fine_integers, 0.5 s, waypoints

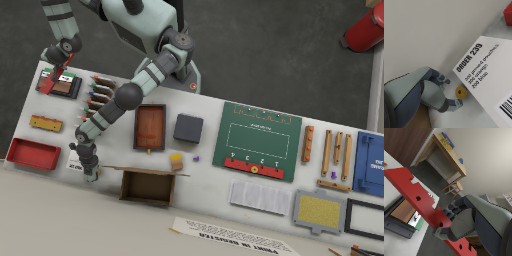R 381 -213 165, -1 -6 -100, 13 -99 6, 32, tips 13 8 104, 18 52 105, 4 53 105, -9 53 102. L 687 151 44, -1 0 -100, -94 -34 0, 28, tips 12 -11 104, 13 -68 106, 5 -36 62, -8 -34 55. Base. Camera 430 493 1097, -14 -8 -99, -54 84 1
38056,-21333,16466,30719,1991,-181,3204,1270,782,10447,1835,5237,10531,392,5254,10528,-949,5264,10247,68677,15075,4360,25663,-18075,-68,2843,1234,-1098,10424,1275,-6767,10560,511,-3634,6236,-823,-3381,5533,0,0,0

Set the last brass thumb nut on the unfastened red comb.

38000,-21336,16521,30787,1997,-180,1726,1414,4377,9549,1658,3522,9802,407,4347,10165,-919,4815,10112,68571,15165,1721,25581,-18087,44,2850,1247,-1080,10424,1278,-6759,10562,562,-3639,6159,-828,-3379,5476,-14,-18,-3
